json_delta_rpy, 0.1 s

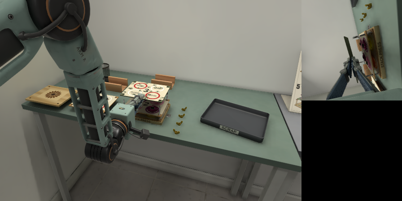R 698 -21 102, 99 11 0, 0 0 -100, 2. Base. Camera 118 -325 478, 79 35 -51, 42 -91 1

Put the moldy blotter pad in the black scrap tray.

{"arm": {"position": {"x": 0.0, "y": 0.0, "z": 0.6}, "grip": 0.00}}
